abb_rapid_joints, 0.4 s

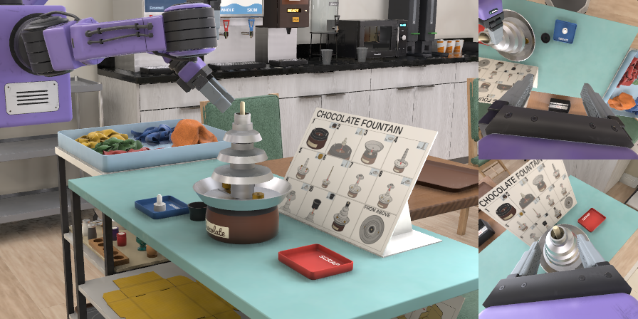R joints 102 56 79 135 -79 -131 -20, 466 -236 317, 57 -42 -71, -60 -80 0, 71. L joints 144 -10 35 60 19 -102 67, 534 -11 462, 0 0 -100, 0 100 0, 94. Torso joints 824. Base. Camera -310 -1543 537, 51 83 -23, 85 -53 0
T_ROB_R: MoveAbsJ [102.3,55.7,79.1,135.4,-79.3,-130.6,-20.4], vmax, fine, tool0;
T_ROB_R: g_MoveTo 71.0;
T_ROB_L: MoveAbsJ [143.8,-10.4,34.6,59.7,19.3,-102.2,66.9], vmax, fine, tool0;
T_ROB_L: g_MoveTo 94.0;
Set_torso [823.8];
Set_base [0.0,0.0,0.0];

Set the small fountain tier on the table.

T_ROB_R: MoveAbsJ [98.0,57.4,78.5,132.4,-88.4,-124.7,-26.7], vmax, fine, tool0;
T_ROB_L: MoveAbsJ [143.7,-10.5,34.6,59.5,19.4,-102.3,67.0], vmax, fine, tool0;
